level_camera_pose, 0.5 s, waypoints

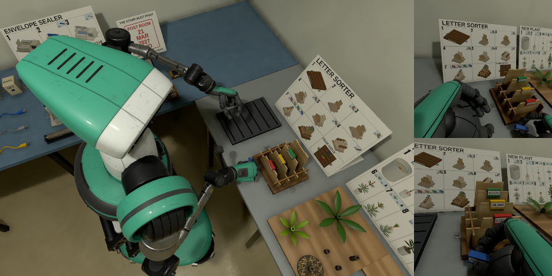R 165 1011 443, 27 78 57, 96 -26 -10, 9, tips 16 33 124, 24 57 125, 6 56 125, -10 40 61, -21 40 54. L 92 865 587, 28 71 -65, -92 -1 -40, 17, tips 15 -31 125, 23 -63 125, 7 -63 126, -10 -40 66, -21 -39 59. Base. Camera 1058, -1 87 49, 100 2 0
R541753361527578557596474490009t500500500i500500500m500500500r500500500l500500500 L523716397528571435408499460017t500500500i500500500m500500500r500500500l500500500 B500500500

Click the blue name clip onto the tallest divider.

R553725362518578560597475503000t500508498i499496499m500496499r500501497l500501498 Lm501500500
